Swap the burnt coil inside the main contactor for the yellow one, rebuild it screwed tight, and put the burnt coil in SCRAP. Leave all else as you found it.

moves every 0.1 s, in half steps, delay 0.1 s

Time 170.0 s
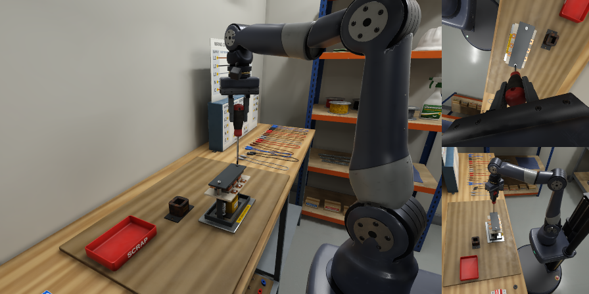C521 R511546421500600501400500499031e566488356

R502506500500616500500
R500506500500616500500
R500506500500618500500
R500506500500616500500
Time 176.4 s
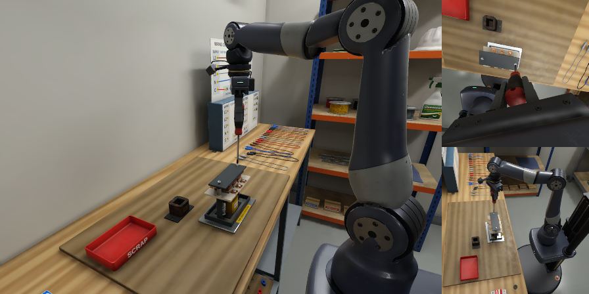C521 R511545421501600500489500599031e565488356

R500498500500386500500
R500498498500384500500
R502498498500386500500
R502500500500386500500
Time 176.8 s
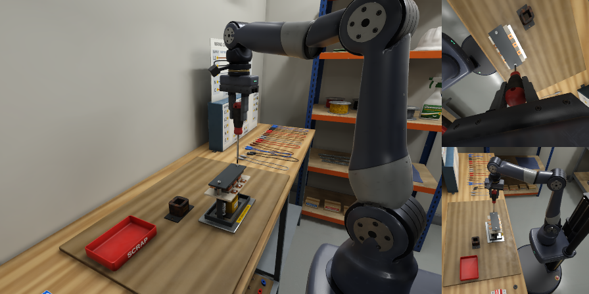C521 R511545421500600500417500556031e565488356

R502500500500386500500
R500498500500384500500
R502498500500386500500
R502500500500384500500
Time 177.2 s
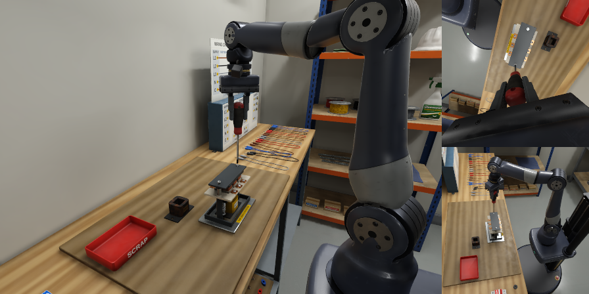C521 R511545421500600501407500463031e566488356

R502500498500386500500
R500498498500386500500
R500498500500386500500
R502500500500386498500
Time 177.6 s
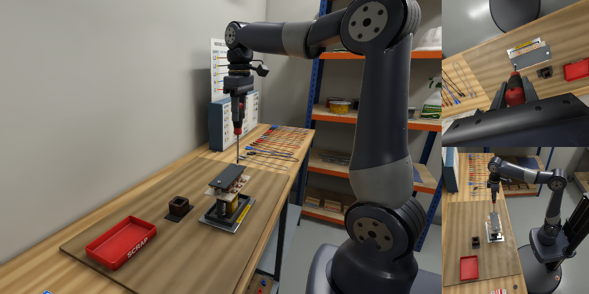C521 R511545421499600500469500405031e566488356

R502500500500386498500
R500498500500386500500
R500498500500384500500
R502498500500386500500
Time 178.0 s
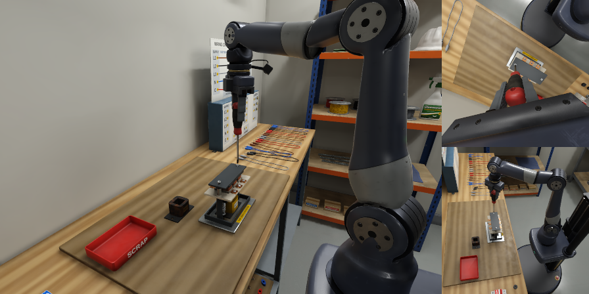C521 R511545421500600500543500410031e565488356

R502500500500384500500
R502500500500386500500
R500498500500394500500
R500498500500434500500
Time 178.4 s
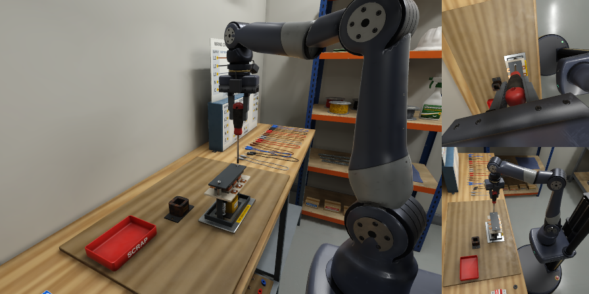C521 R511545421500600500599500484031e565488356

hold
hold
R502498498500500502500
hold
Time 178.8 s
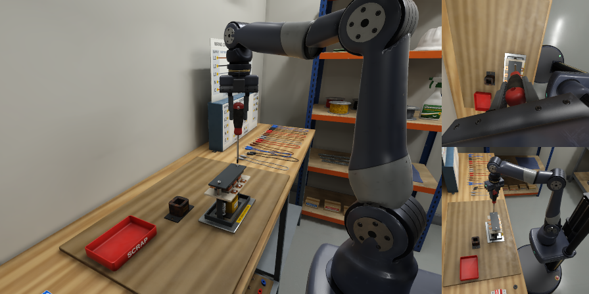C521 R511545421500600500600500494031e565488356

R502500500500500500500
hold
R500508500
R500514500500508500500
